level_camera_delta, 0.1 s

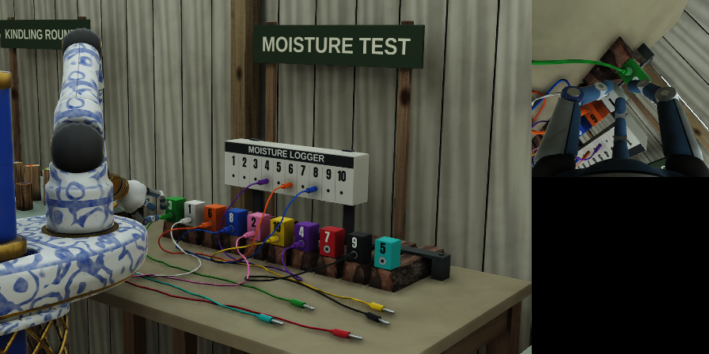R -301 484 2133, 51 51 69, 11 -83 54, 24, tips 0 -20 147, 17 10 146, -17 10 147. Base. Camera 1364, 0 18 98, 100 -1 0

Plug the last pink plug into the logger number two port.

R494489492489486499499t500500500i499500500m500501500
